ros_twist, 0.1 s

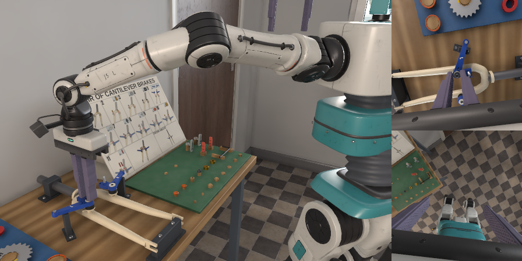R 365 73 470, 0 0 -100, 0 -100 0, 128. L 117 788 98, 0 0 -100, 78 63 0, 18. Base. Camera -550 754 513, 87 -32 -37, -34 -94 1

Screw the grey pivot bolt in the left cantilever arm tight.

right_twist: {linear: {x: 0.000, y: 0.000, z: 0.000}, angular: {x: 0.00, y: 0.00, z: 0.00}}
right_gripper: {position: 0.128}
left_twist: {linear: {x: 0.003, y: -0.006, z: -0.001}, angular: {x: -0.02, y: 0.03, z: 2.19}}
left_gripper: {position: 0.018}
cmd_vel: {linear: {x: 0.000, y: 0.000}, angular: {z: 0.00}}
